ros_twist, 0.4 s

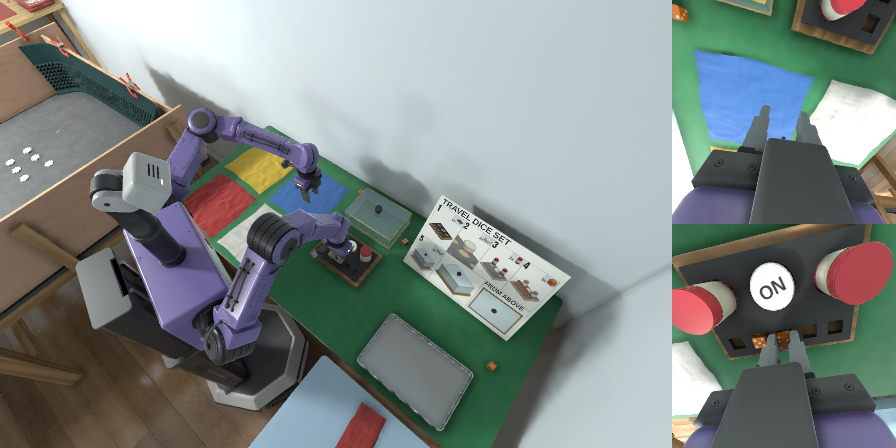R 480 -106 54, 0 0 -100, 27 -96 0, 18. L 525 136 135, -1 0 -100, -95 -32 1, 40. Base. Camera 197 -581 1146, 28 46 -84, 82 -57 -4

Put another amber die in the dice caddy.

right_twist: {linear: {x: 0.000, y: -0.003, z: -0.011}, angular: {x: 0.00, y: 0.00, z: 0.00}}
right_gripper: {position: 0.012}
left_twist: {linear: {x: 0.000, y: 0.000, z: 0.000}, angular: {x: 0.00, y: 0.00, z: 0.00}}
left_gripper: {position: 0.040}
cmd_vel: {linear: {x: 0.000, y: 0.000}, angular: {z: 0.000}}
